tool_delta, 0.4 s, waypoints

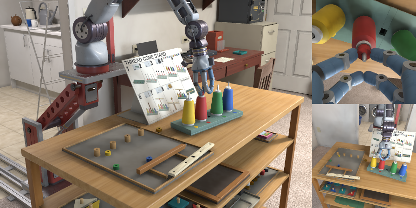R 205 407 1374, 17 98 -11, 50 1 87, 14, tips 19 -15 146, 18 16 146, -18 5 143, -18 -7 143. Base. Camera 564, 0 32 95, 100 0 0

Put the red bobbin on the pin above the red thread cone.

R500500500500500500499t500499500i500501500m500501500r500499500 B500500500
